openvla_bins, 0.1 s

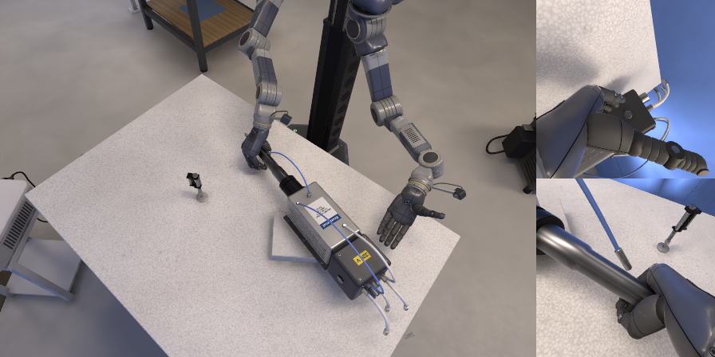R -15 -39 1128, 29 69 67, -74 60 -30, 0, tips 15 37 120, 21 45 123, 4 47 121, -12 49 122, -28 51 109. L 347 132 890, -56 36 -75, 22 -81 -55, 96, tips 81 28 94, 21 -106 124, 4 -106 125, -13 -106 122, -28 -102 103. Camera 1849, 0 -55 -83

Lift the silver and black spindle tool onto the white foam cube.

124 131 126 127 125 124 0 127 121 131 128 132 130 128 130 129 128 128 128 128 128 128 126 135 136 128 128 128 255 128 128 128 128 128 128 128 128 128 128 128 128 128 128 128
